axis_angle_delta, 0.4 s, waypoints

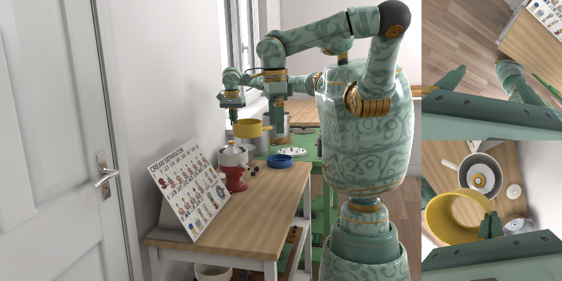R 478 -338 291, 0 0 -100, 88 -47 0, 4. L 390 380 424, 0 0 -100, 0 -100 0, 110. Base. Camera 554 1473 662, 2 -97 -24, -100 0 -8

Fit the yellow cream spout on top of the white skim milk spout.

right position: 6.7 3.4 -1.0; rotation: -0.02 -0.07 -1.00 5.0; gripper: 0.0
left position: 0.0 0.0 0.0; rotation: -0.95 0.31 0.02 0.1
base: 0.0 0.0 0.0
